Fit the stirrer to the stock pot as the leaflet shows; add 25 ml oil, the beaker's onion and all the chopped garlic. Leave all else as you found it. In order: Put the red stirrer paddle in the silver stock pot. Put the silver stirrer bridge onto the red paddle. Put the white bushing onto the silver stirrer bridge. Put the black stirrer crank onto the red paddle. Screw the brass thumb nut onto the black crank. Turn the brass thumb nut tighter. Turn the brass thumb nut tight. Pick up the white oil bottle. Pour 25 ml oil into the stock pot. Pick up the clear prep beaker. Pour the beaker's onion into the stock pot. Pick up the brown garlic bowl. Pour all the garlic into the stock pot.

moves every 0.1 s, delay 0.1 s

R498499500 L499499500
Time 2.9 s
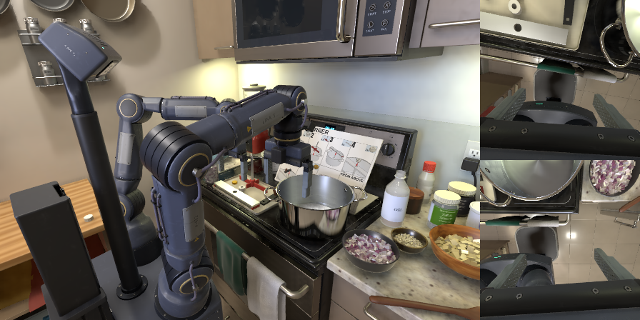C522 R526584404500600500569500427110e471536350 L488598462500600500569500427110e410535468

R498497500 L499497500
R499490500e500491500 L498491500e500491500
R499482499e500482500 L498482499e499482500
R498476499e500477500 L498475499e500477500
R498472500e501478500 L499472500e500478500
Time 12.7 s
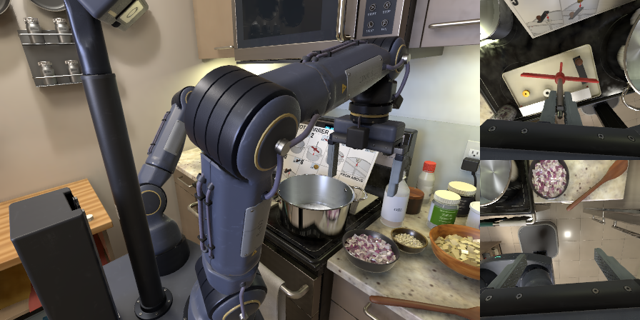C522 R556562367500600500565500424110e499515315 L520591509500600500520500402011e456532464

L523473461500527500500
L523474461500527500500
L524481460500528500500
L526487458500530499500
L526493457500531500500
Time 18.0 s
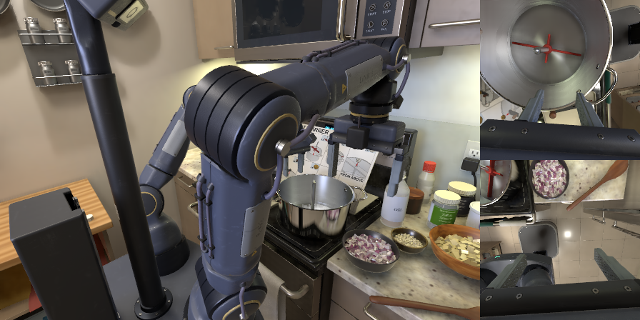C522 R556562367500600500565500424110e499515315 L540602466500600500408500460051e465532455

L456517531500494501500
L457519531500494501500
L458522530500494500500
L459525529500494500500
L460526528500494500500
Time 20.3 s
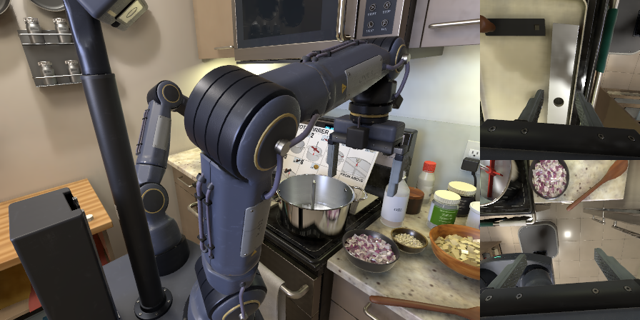C522 R556562367500600500565500424110e499515315 L492633499500600500421500438051e437528467

L499516499
L499507499
hold
hold
L499499500500500500460
L499500500500500500460
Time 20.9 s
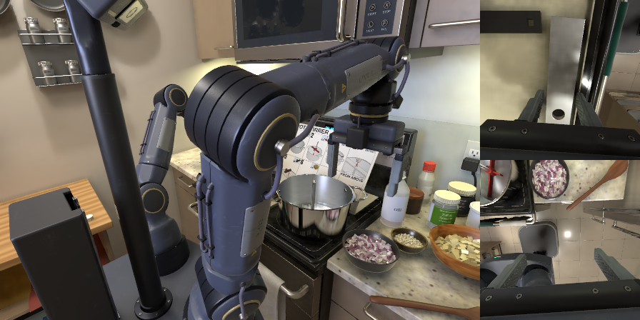C522 R556562367500600500565500424110e499515315 L492641499500600500421500438051e440531470

L499500499500500500460
L500499499500500500460
L500499499500500500490
L500499499500500500490
L499499499500500500490
L499498500
L499496500
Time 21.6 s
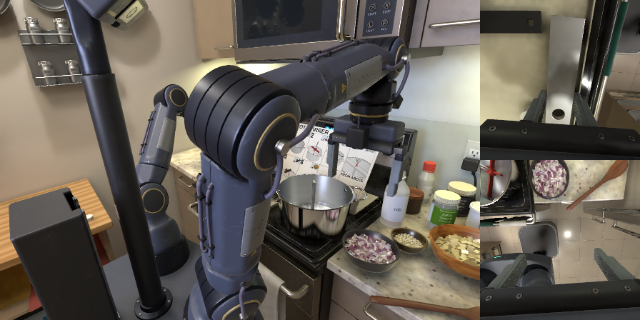C522 R556562367500600500565500424110e499515315 L492641499500600500421500438041e440531470

L499490500
L500482499
L504469496501498500500
L509458492501497500500
L517454488500495500500
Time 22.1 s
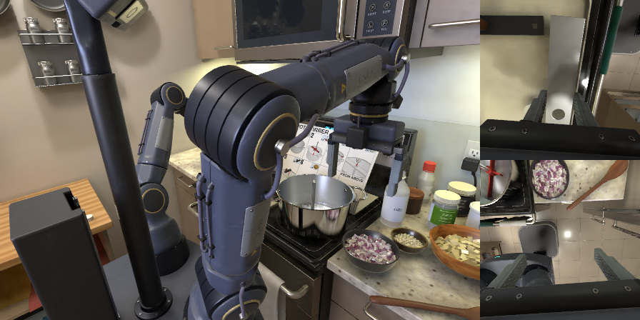C522 R556562367500600500565500424110e499515315 L492634499500600500422500437041e438528468

L522455484500493500500
L526454482500491500500
L526456481500491500500
L531463478500490500500
L535472474500489500500
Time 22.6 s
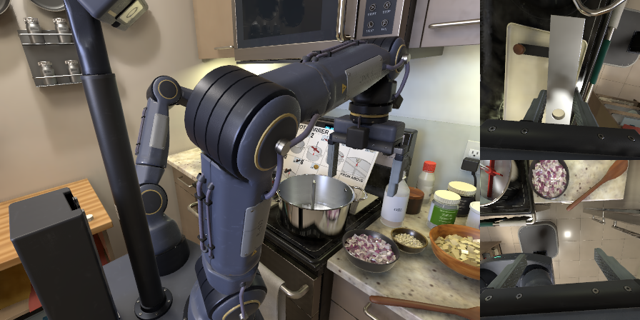C522 R556562367500600500565500424110e499515315 L504611492500600500431500428041e438523460

L539479472500488500500
L540482472500487500500
L541484471500486500500
L542484470500486500500
L542487470501487500500
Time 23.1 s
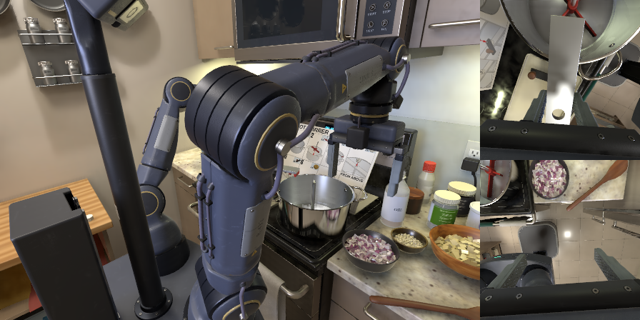C522 R556562367500600500565500424110e499515315 L526599478499600500450500413041e452525456

L542490470501486500500
L543496470500486499500
L543500470500486499500
L542502470500486500500
L542502470500486500500
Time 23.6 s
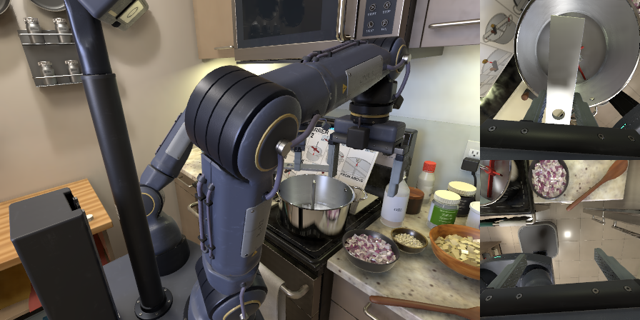C522 R557562367500600500565500424110e499515315 L550596464499600500474500403041e473533448

L535502475500488499500
L526502481500491499500
L515504489
L504506497
L498504501
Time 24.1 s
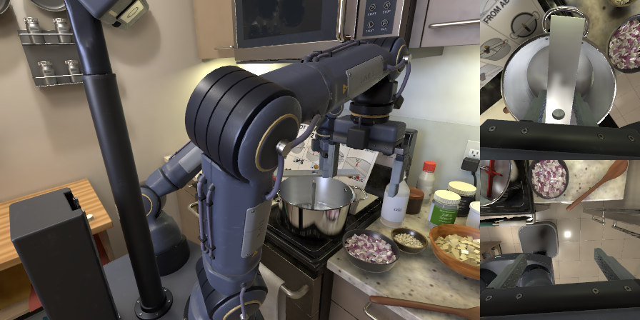C522 R557563366500600500565500424110e499515315 L567598452499600500493500400041e491548440

L498502501
hold
L498499500
hold
hold
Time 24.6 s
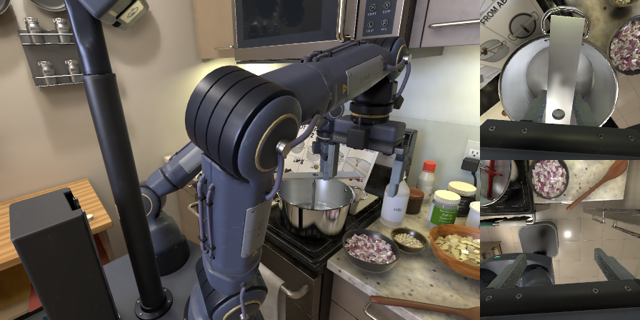C522 R557563367500600500565500424110e499515315 L567600452500600500493500400041e490548440

hold
hold
L497498501
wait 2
L497499500
hold
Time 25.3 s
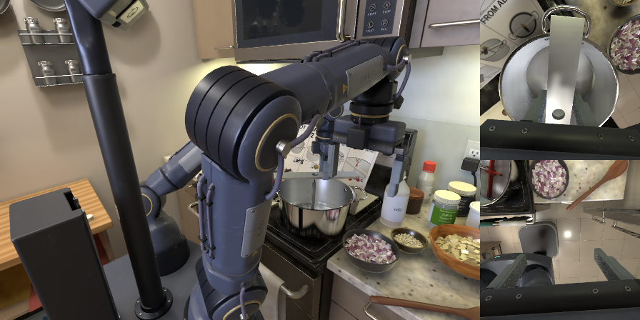C522 R557562367500600500565500424110e499515315 L567600453500600500493500400041e490548440

hold
L498502500
L497507500
L497513500
L497517501
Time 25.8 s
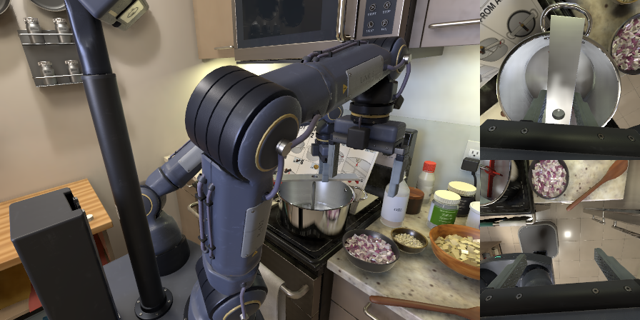C522 R557563367500600500565500424110e499515315 L567602453500600500493500400041e489547441

L498518501
L498515500
L498511500
L498508500
L499506500
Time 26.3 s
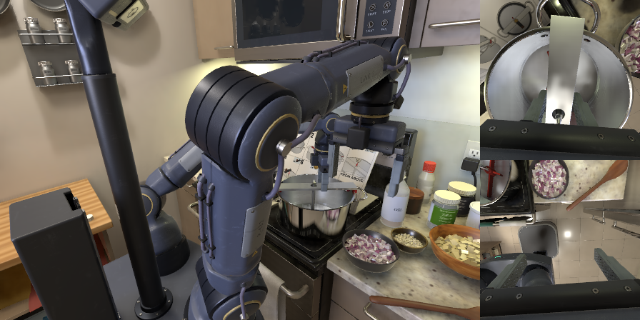C522 R557562367500600500565500424110e499515315 L566611453500600500493500400041e489547442

L498505500
hold
L498499500
hold
hold
L498500500500500500510
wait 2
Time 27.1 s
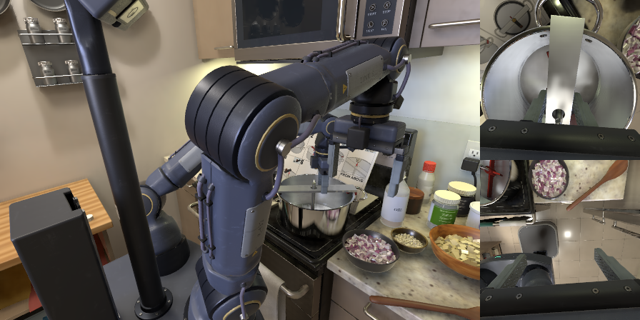C522 R557562367500600500565500424110e499515315 L567613453500600500493500400041e489547442

hold
L499493500
L499482500
L496470502
L492462506
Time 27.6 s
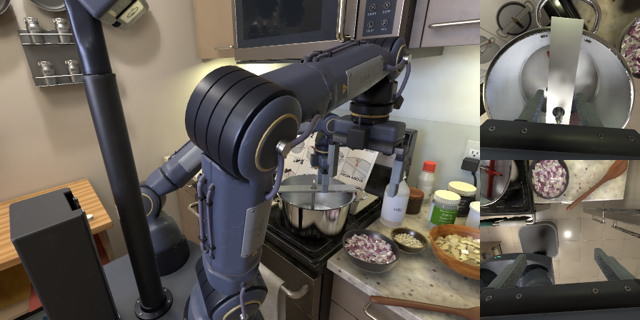C522 R557563367500600500565500424110e499515315 L567610453499600500493500400051e489547442

L482467515500499500500
L470479527
L462494535
L460506536500499500500
L460514535
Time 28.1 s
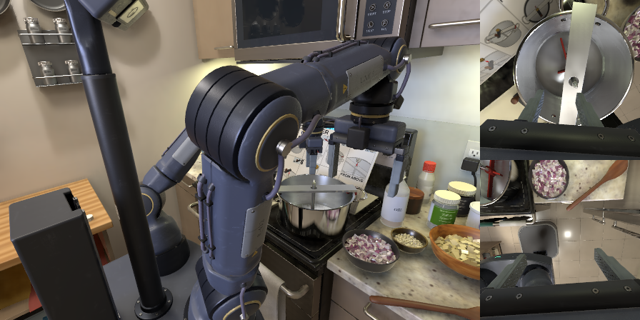C522 R557562367500600500565500424110e499515315 L555597462500600500493500400051e478537446

L461516535
L461517535
L462517534500499500500
L463518533
L462520534500499500500
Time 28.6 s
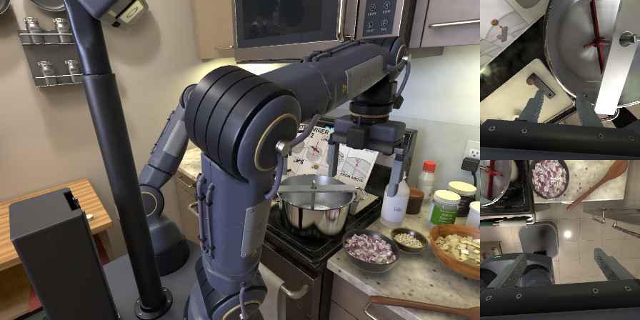C522 R556562367500600500565500424110e499515315 L534606480500600500495500400051e462530456

L463521533
L463523534500499500500
L463524534
L464523533
L463523532501499500500
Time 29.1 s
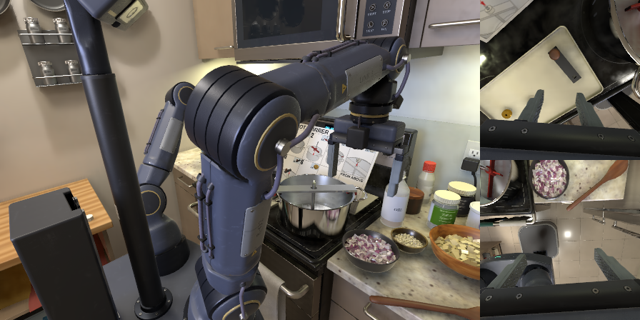C522 R556562367500600500565500424110e499515315 L514618498500600500496500400051e451529463

L463523533
L468520529500499500500
L473518524
L481512516
L490505507
